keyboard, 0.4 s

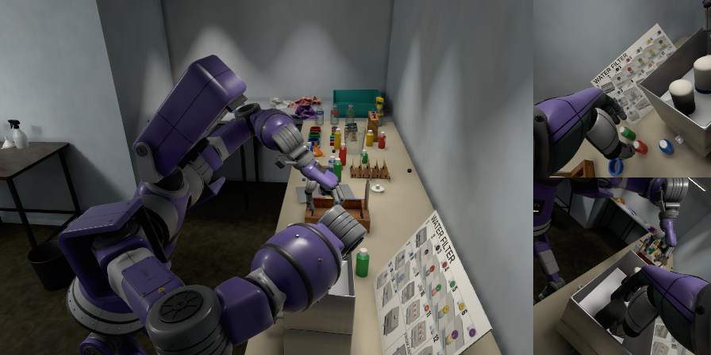R 90 556 637, 0 100 0, -3 0 100, 46, tips 15 16 124, 24 77 125, 6 77 126, -10 40 66. L 136 544 925, 0 100 1, -94 0 33, 45, tips 15 -16 124, 24 -77 125, 6 -77 126, -10 -40 66. Base. Camera 818, -2 43 90, 100 4 0

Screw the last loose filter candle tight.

R> d1 f9 q48 x1 L> x1
